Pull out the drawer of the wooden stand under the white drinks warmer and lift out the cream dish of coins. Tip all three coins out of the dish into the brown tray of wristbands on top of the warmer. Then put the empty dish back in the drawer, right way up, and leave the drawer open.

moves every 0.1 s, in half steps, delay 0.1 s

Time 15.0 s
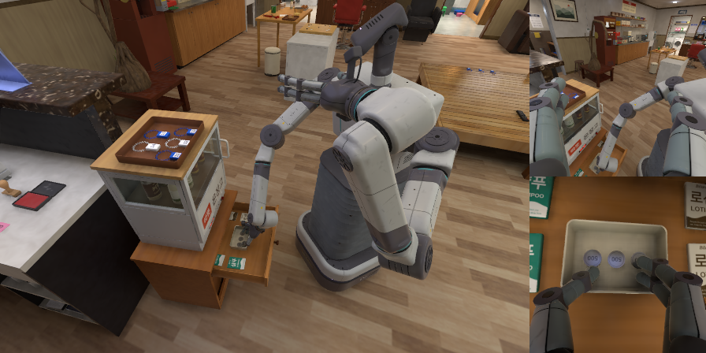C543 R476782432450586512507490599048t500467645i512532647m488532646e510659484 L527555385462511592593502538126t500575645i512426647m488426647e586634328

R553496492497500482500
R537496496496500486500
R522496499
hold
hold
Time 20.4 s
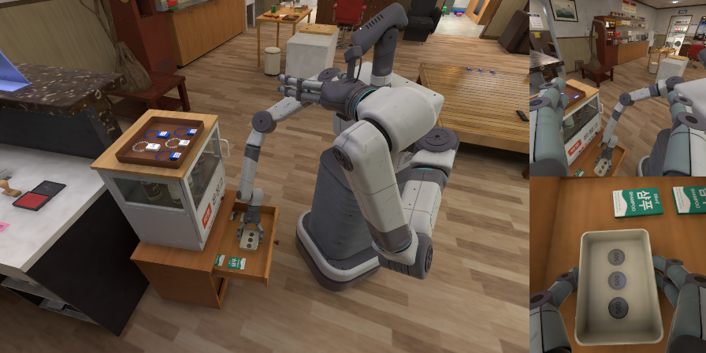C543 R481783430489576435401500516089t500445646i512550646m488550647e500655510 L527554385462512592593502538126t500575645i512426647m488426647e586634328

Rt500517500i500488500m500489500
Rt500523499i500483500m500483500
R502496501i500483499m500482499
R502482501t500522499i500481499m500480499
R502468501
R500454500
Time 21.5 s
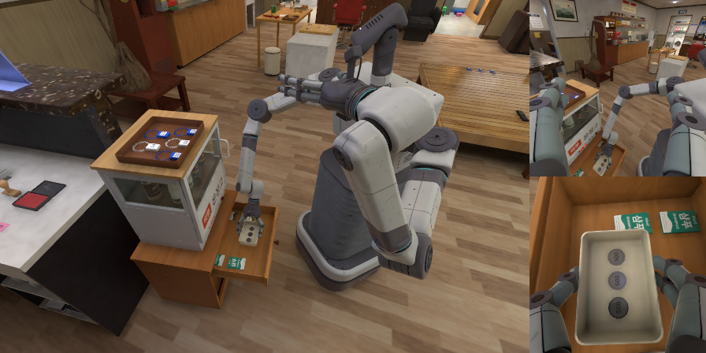C543 R481767429488575435402500518084t500447646i512549646m488549647e495645519 L527554385462512592593502538126t500575645i512426647m488426647e586634328

R507428495500508500500
R509426496500510500500
R510416492498512499500
R512412491498514499500
R512406488500516500500
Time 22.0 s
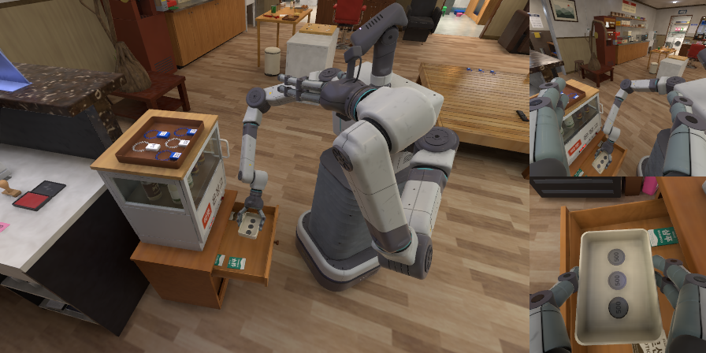C543 R483747427482575437404500528084t500447646i512549646m488549647e493638531 L527554385462512592593502538126t500575645i512426647m488426647e586634328

R514402487500518500500e500478528
R514394485500520500500
R515390483500522500500
R513388482500524500500
R513390482500524500500e491474495
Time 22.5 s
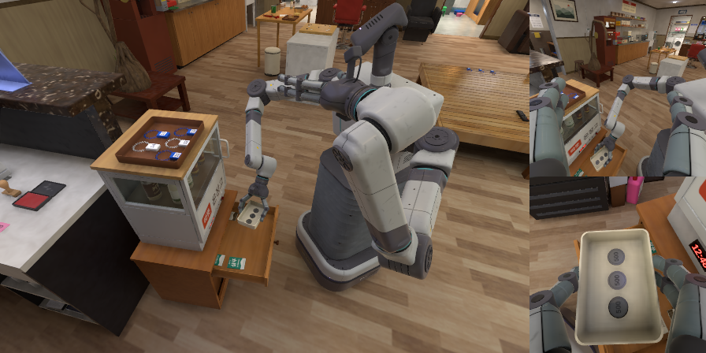C543 R486720423471576441411500545084t500447646i512549646m488549647e494632541 L527554385462512592593502538126t500575645i512426647m488426647e586634328

R511390481500522500500e487468486
R509388480500520500500e488466481
R507392481500518500500e487466479
R502386480500518500500e486462476
R498390483500514500500e488462477
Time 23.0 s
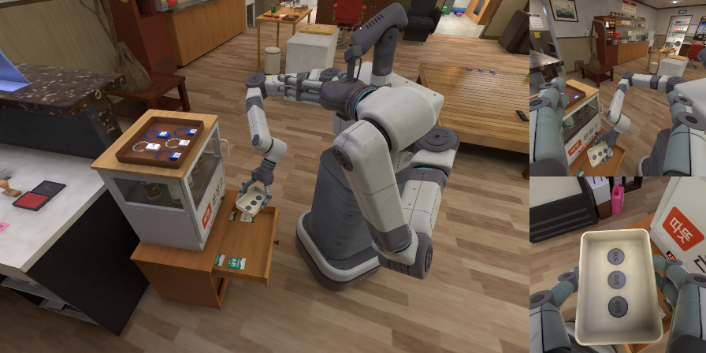C543 R487691418460575448421500561084t500447646i512549646m488549647e491624538 L527554385462512592593502538126t500575645i512426647m488426647e586633328

R492388482500510500500e490458478
R489390484500508500500e492456482
R483390485500506500500
R479388485
R476394486
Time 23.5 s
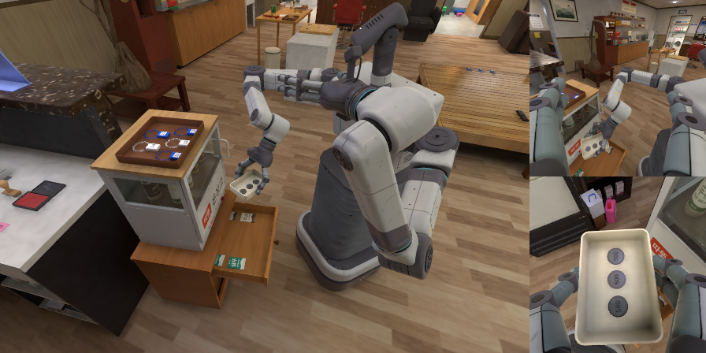C543 R484661414456576452426500568084t500447646i512549646m488549647e489612534 L527554385462512592593502538126t500575645i512426647m488426647e586633328

R471392486499502502500
R469394486500504500500
R463396488501508498500
R456398493500514496500e500458472
R443406502501520491500e501462475
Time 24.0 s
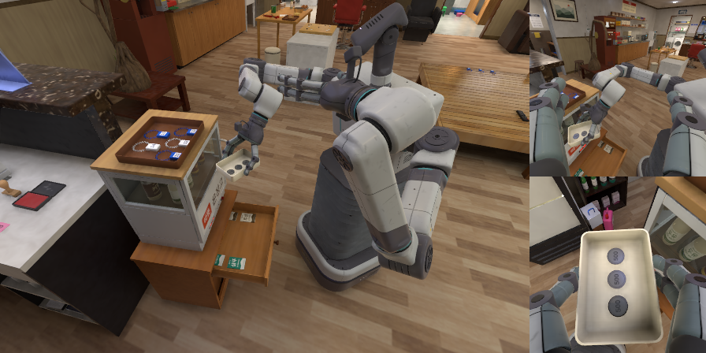C543 R475634410454576454430501571084t500447646i512549646m488549647e488602530 L527555385462512592593502538126t500575645i512426647m488426647e586634328

R432414509502528485500e501466470
R426428515501532482500e501474470
R423438520499532481500e501478470
R424448523498530480500e501482470
R424454523498530480500
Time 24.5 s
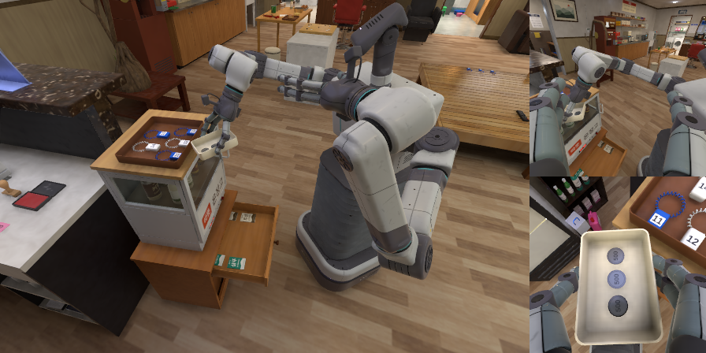C543 R456615413457584467451509587084t500447646i512549646m488549647e489593523 L527555385462512592593502538126t500575645i512426647m488426647e586634328

R423454525496532479500
R425460526496532479500
R430464524495530481500
R436468523493526484500
R451474520493520489500
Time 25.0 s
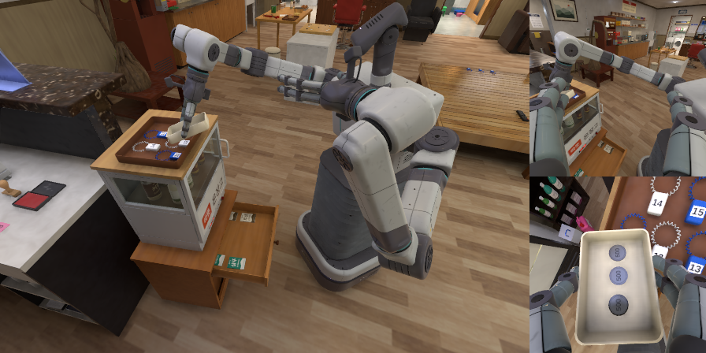C543 R435605419466591475481519596084t500447646i512549646m488549647e490588515 L527555385462512592593502538126t500575645i512426647m488426647e586634328

R466480515495514493500
R484488507498508496500
hold
hold
hold
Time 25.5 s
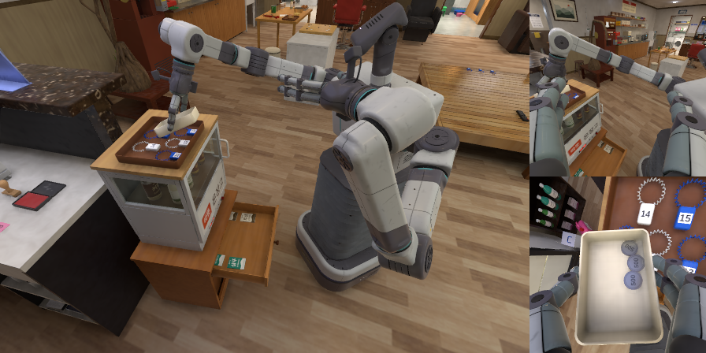C543 R429602421469592475490523597084t500447646i512549646m488549647e490586511 L527554385462512592593502538126t500575645i512426647m488426647e586633328

hold
R502496504
hold
R504496505
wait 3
R497500501499504495500
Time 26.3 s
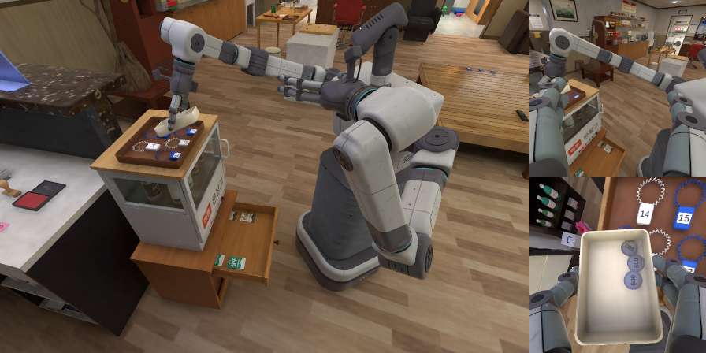C543 R429602422468592475490523597084t500447646i512549646m488549647e490586511 L527554385462512592593502538126t500575645i512426647m488426647e586633328

R494504499496510491500
R490508497492516486500
R486510496490520482500
R483512497487524479500
R482510499484526479500
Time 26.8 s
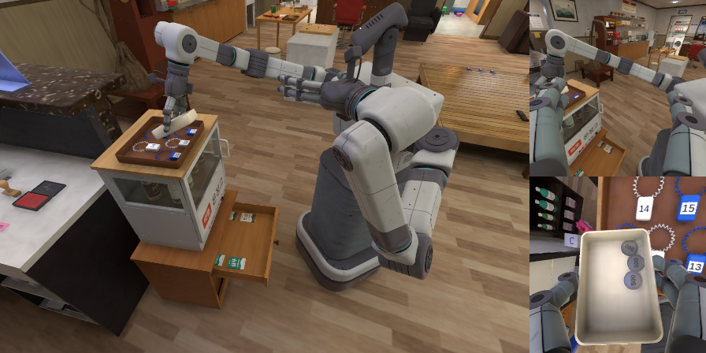C543 R427604421475593473504528596084t500447646i512549646m488549647e490587507 L527555385462512592593502538126t500575645i512426647m488426647e586633328

R481508501483524478500
R482508503482524480500
R484510504480524479500
R482508508478522478500
R483506509477520480500
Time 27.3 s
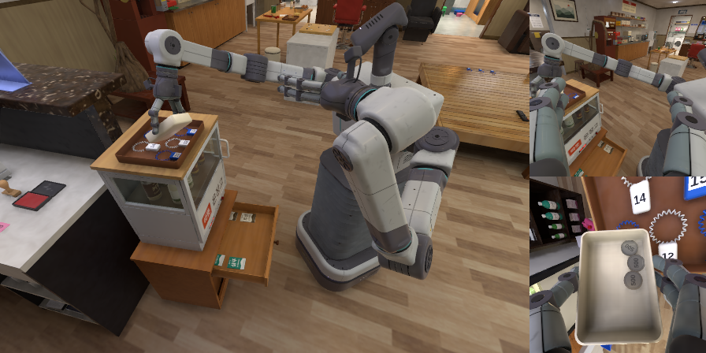C543 R421607420487592463532539586084t500447646i512549646m488549647e490590504 L527554385462512592593502538126t500575645i512426647m488426647e586633328

R485504510476520481500
R485504514474520480500
R484504516473518482500
R485502517472516481500
R488500516471516483500
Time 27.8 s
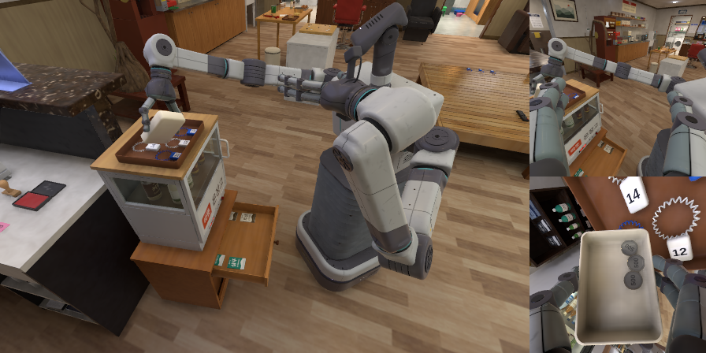C543 R416609422495583444555549568084t500447646i512549646m488549647e488597508 L527554385462512592593502538126t500575645i512426647m488426647e586633328

R489502519471514483500
R490502522469512482500
R491500520470510485500
R492500518470508485500
R493498519473506487500
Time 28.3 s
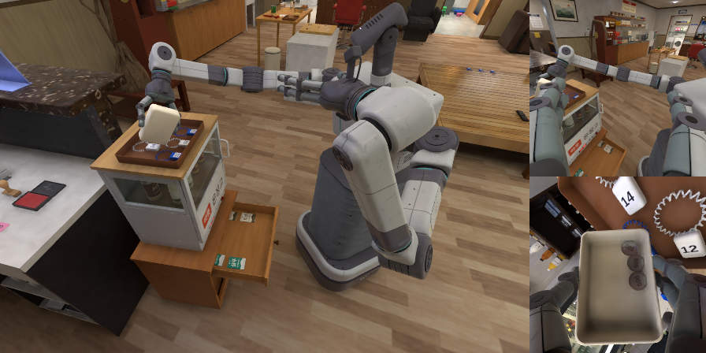C543 R412610426499565424571554546084t500447646i512549646m488549647e487607517 L527554385462512592593502538126t500575645i512426647m488426647e586633328

R496498519475504488500
R495496516477504489500
R496498514477502489500
R496494514476502490500
R498494515477500491500
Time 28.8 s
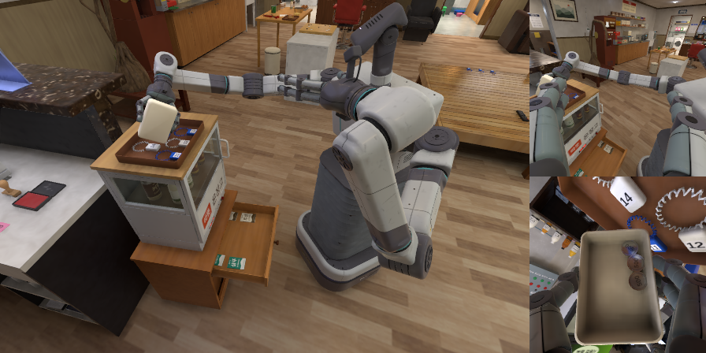C543 R410609430502546411579554530084t500447646i512549646m488549647e487617522 L527554385462512592593502538126t500575645i512426647m488426647e586633328

R498494515478498490500
R497492512478498490500
R497492512478498490500
R497492512478498490500
R498490511480496491500
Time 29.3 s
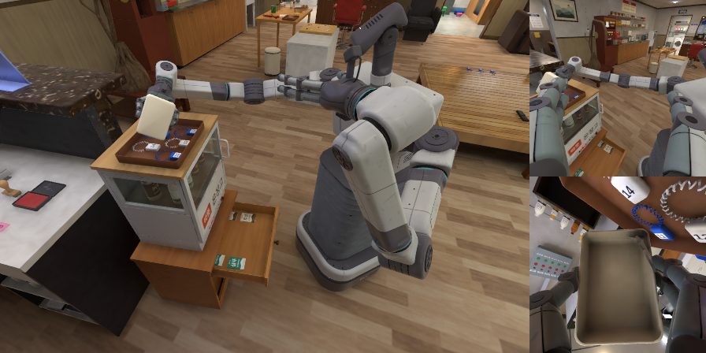C543 R408608433506526404584551519084t500447646i512549646m488549647e488623522 L527554385462512592593502538126t500575645i512426647m488426647e586633328

R499490509482496492500
R501490505489498496500
hold
hold
hold
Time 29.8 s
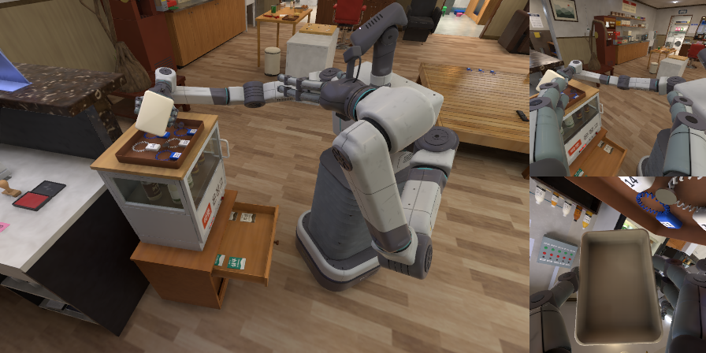C543 R407606435510513401586548515084t500447646i512549646m488549647e488625520 L527555385462512592593502538126t500575645i512426647m488426647e586633328

hold
hold
R504498500
R505498499
hold
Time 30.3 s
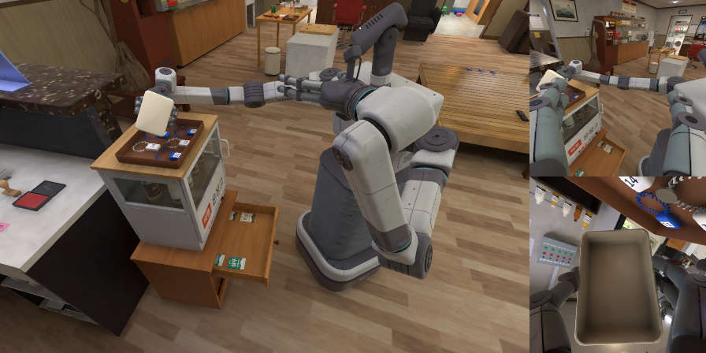C543 R407606435510513401586548515084t500447646i512549646m488549647e488625520 L527554385462512592593502538126t500575645i512426647m488426647e586633328

hold
hold
hold
hold
hold
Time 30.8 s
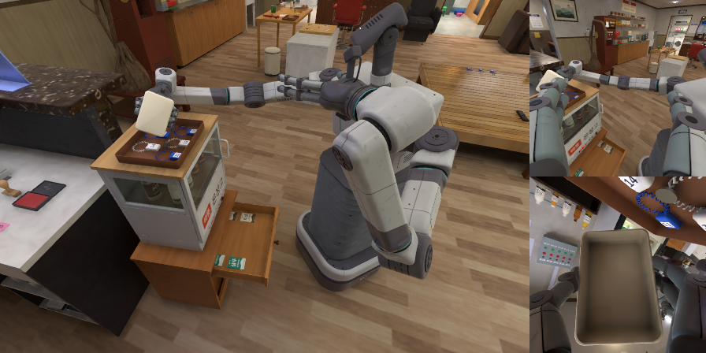C543 R407606435510513401586548515084t500447646i512549646m488549647e489625520 L527554385462512592593502538126t500575645i512426647m488426647e586633328

hold
hold
hold
R523492497504496505500
R542486492508492510500
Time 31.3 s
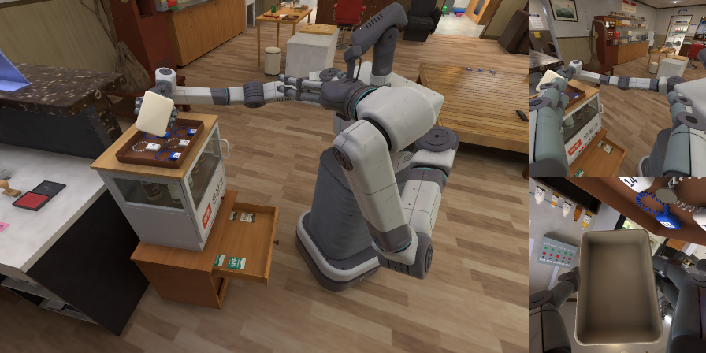C543 R408606435510514401586549515084t500447646i512549646m488549647e489625520 L527554385462512592593502538126t500575645i512426647m488426647e586633328

R561482487513488517500
R575482483517486522500
R586482481520484526500
R591486479521484528500
R593490480521486528500
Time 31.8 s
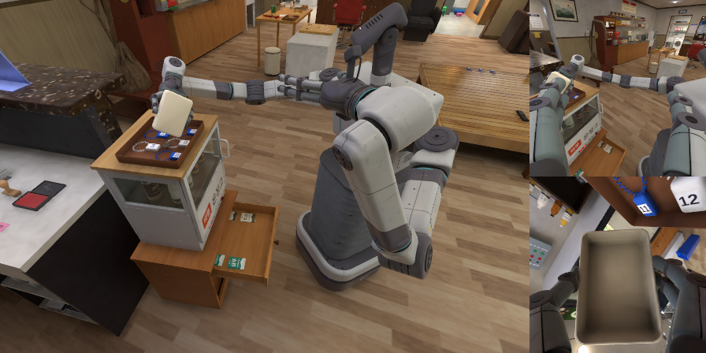C543 R426603430517531406573560533084t500447646i512549646m488549647e489626528 L527554385462512592593502538126t500575645i512426647m488426647e586633328

R592496482521486528500
R592506482521486528500
R589516483520488530500
R584532487520492533500
R580544489520494533500
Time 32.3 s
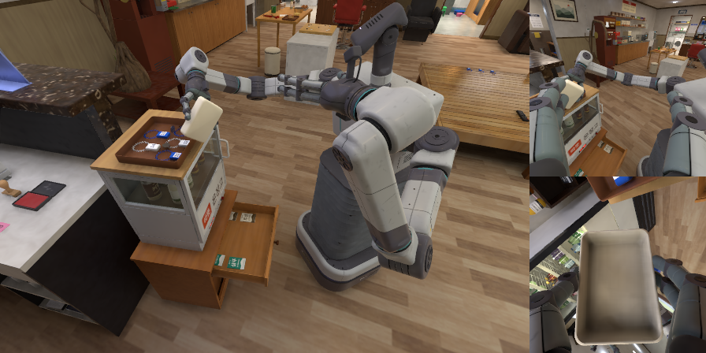C543 R450606425515552416550569552084t500447646i512549646m488549647e491625536 L527554385462512592593502538126t500575645i512426647m488426647e586634328

R574560492518494533500
R566574494515492534500
R552586498516492532500
R547594499516492532500
R539600500516490532500
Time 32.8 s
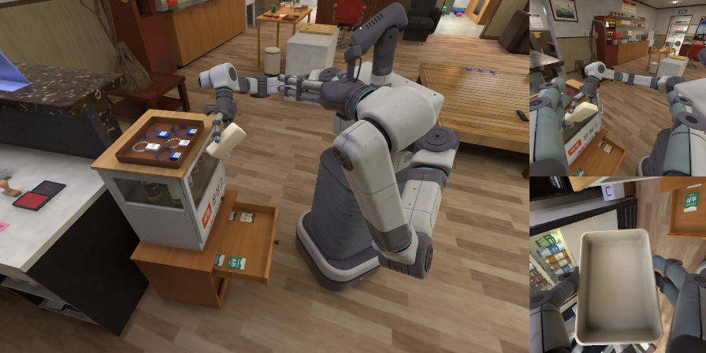C543 R466627424501568426524571566084t500447646i512549646m488549647e494627546 L527554385462512592593502538126t500575645i512426647m488426647e586634328

R531600502516488532500
R529604503517486531500
R523602504518486529500
R520606505518484529500
R519606504517482531500
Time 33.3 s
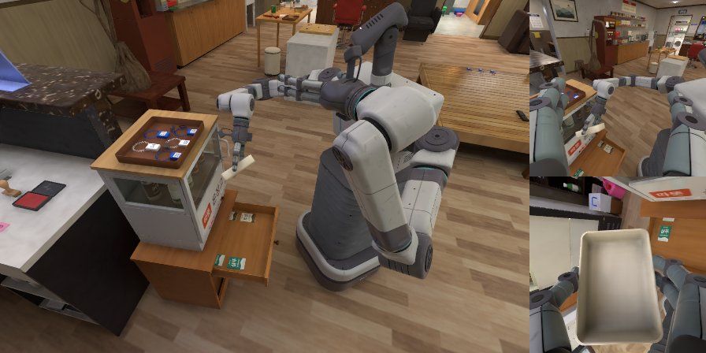C543 R474656424488576437495563577084t500447646i512549646m488549647e498632551 L527554385462512592593502538126t500575645i512426647m488426647e586634328

R516604505516482528500
R515608506518480529500e505520496
R510602506516480528500e503518495
R510606506514478527500e505524491
R510604506514478527500e506528490
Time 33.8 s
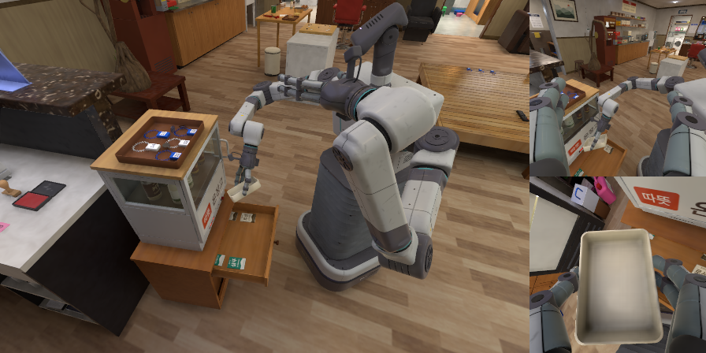C543 R477686426478581446465546582084t500447646i512549646m488549647e500637551 L527555385462512592593502538126t500575645i512426647m488426647e586634328

R510602506513478526500e506528490
R510600506511476525500
R509602508511472525500
R507600509509472524500
R508600507507472523500
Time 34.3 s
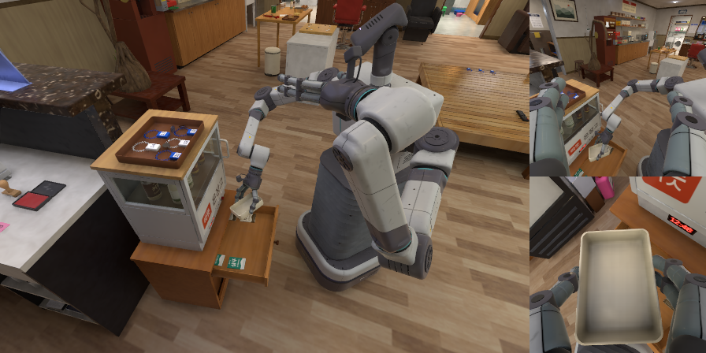C543 R479714427471580448438525574084t500447646i512549646m488549647e502645550 L527554385462512592593502538126t500575645i512426647m488426647e586634328

R508600507506470522500
R507602509504470521500
R505606507503470518500e503526474
R503604506503472515500e501524466
R504600505502476513500e503526463
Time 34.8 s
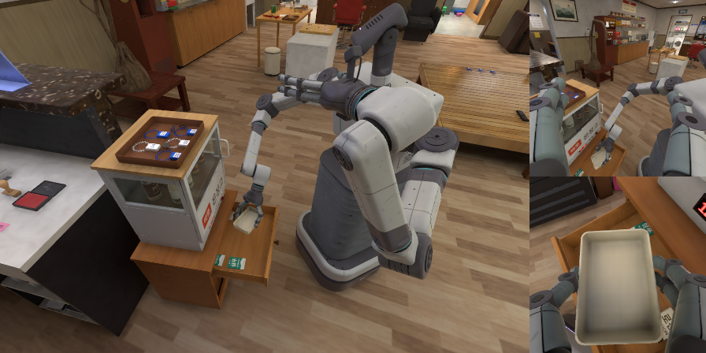C543 R480743429471577444417509554084t500447646i512549646m488549647e505653546 L527554385462512592593502538126t500575645i512426647m488426647e586634328

R506594506501482510500e505528459
R502582504499486509500e504526458
R501574503500490507500
R501564503501494503500
R502556504501494503500
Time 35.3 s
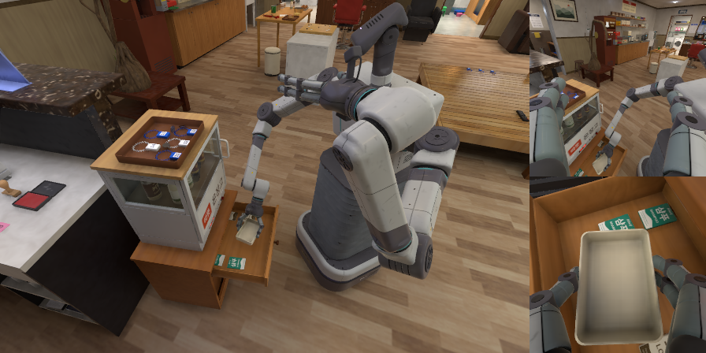C543 R480767429474576440409501542084t500447646i512549646m488549647e506660536 L527554385462512592593502538126t500575645i512426647m488426647e586634328

R501544503
R503544502
R500536500
R502530501500498500500
R502526501
